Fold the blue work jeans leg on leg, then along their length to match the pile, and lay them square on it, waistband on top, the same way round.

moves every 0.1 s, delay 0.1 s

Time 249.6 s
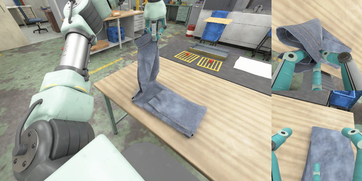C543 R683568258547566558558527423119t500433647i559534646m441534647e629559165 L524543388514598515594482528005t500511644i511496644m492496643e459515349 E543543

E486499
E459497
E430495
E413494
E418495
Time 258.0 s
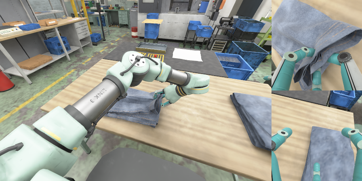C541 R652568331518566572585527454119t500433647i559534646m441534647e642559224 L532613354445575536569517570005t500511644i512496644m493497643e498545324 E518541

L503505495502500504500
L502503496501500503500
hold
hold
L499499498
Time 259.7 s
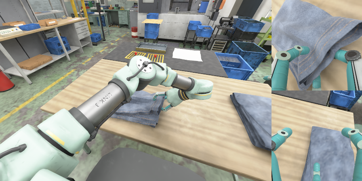C541 R652568331518566573585527454119t500433647i559534646m441534647e642559225 L533615353442572537568519570039t500530647i523486647m477487647e501547321 E518541

Lt500516499i514492500m486492500
hold
Lt500507500
Lm495497500
hold
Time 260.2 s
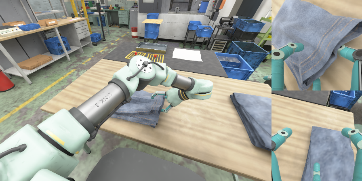C541 R652568331518566573585527454119t500433647i559534646m441534647e642559225 L533614353442572537568519570068t500544646i536479647m465480647e501547321 E518541

hold
Lm498499500
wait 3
L499499499
hold
L500499499
L501499498
L503499498
L504498497
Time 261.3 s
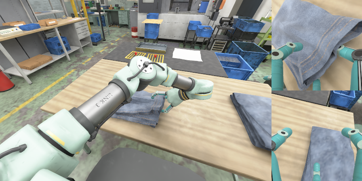C541 R652568331518566573585527454119t500433647i559534646m441534647e642559225 L533615353442572537568519570070t500543647i537478647m462478647e502547321 E518541

L505498497
L506498496m501500500
L507498496
L508498495
L508498495
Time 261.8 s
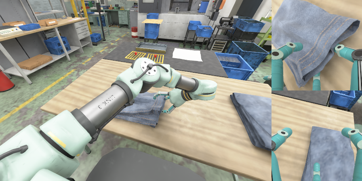C541 R652568331518566572585527454119t500433647i559534646m441534647e642559225 L537614352442572537568519570070t500543647i537478647m463478647e505547319 E518541

L508498496
L508498496
L507498495
L507498495500500499500
L507498495500500498500
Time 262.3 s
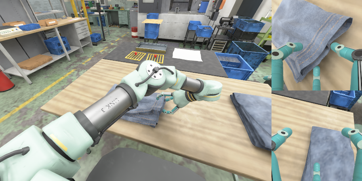C541 R652568331518566573585527454119t500433647i559534646m441534647e642559225 L540614350442572537568519570070t500543647i537478647m463478647e509548316 E518541

L507496495499500497500
L506494494499500496500
L506491494499500495500
L506490494499501494500
L505489494499501494500
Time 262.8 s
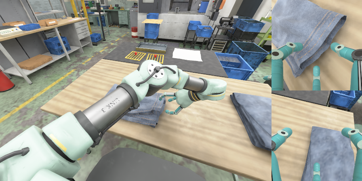C541 R652568331518566573585527454119t500433647i559534646m441534647e642559225 L544612348446576536570516570070t500543647i537478647m463478647e509547316 E518541

L503488495499501494500
L501487496499499494500
L499487497499498493500
L498490498499498494500
hold
